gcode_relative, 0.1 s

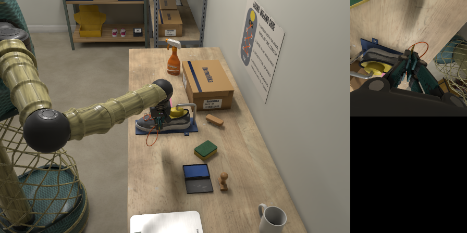R 474 -604 144, 14 25 -96, -87 50 0, 4. Base. Camera -181 -1414 1032, 53 57 -63, 75 -66 4

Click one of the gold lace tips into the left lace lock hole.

G91 G1 X15.4 Y16.1 Z6.2 A2.7 B-1.5 C-0.2 S0.0
